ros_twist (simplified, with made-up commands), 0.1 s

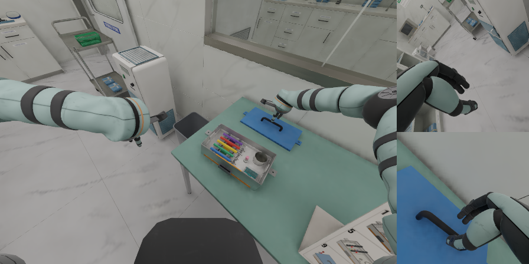R 641 -411 71, -1 0 -100, 65 -76 0, 33, tips 13 16 105, 18 62 106, 3 62 105. L 386 204 227, 0 0 -100, -64 -76 0, 24, tips 12 -21 105, 18 -57 105, 4 -57 105. Base. Head 0 44. Camera 141 0 581, 62 0 -78, 0 -100 0

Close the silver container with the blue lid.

right_twist: {linear: {x: 0.006, y: -0.003, z: -0.048}, angular: {x: 0.00, y: -0.04, z: 0.00}}
right_gripper: {position: 0.033}
right_thumb: {thumb_x: 0.000, thumb_y: 0.000, thumb_z: 0.000}
right_index: {index_x: 0.000, index_y: 0.000, index_z: 0.000}
right_middle: {middle_x: 0.000, middle_y: 0.000, middle_z: 0.000}
left_twist: {linear: {x: 0.000, y: 0.000, z: 0.000}, angular: {x: 0.00, y: 0.00, z: 0.00}}
left_gripper: {position: 0.023}
left_thumb: {thumb_x: 0.000, thumb_y: 0.000, thumb_z: 0.000}
left_index: {index_x: 0.000, index_y: 0.000, index_z: 0.000}
left_middle: {middle_x: 0.000, middle_y: 0.000, middle_z: 0.000}
cmd_vel: {linear: {x: 0.000, y: 0.000}, angular: {z: 0.00}}
head: {pan: 0.00, tilt: 0.00}
